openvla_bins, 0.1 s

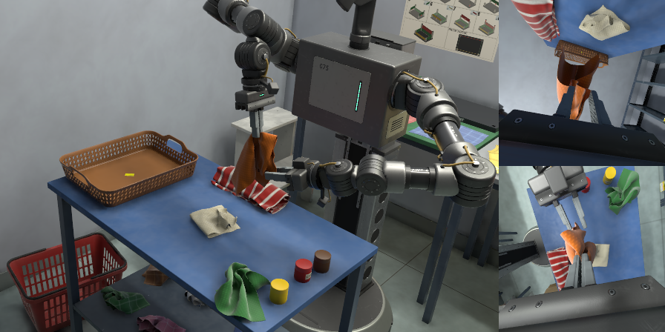R 22 -92 1540, 6 95 32, -68 27 -68, 3. L 65 20 1546, -82 -5 57, -55 36 -75, 28. Base. Camera 947, 7 -88 -47

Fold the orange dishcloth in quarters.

128 128 128 128 128 128 13 128 128 128 129 128 128 65 128 128 128
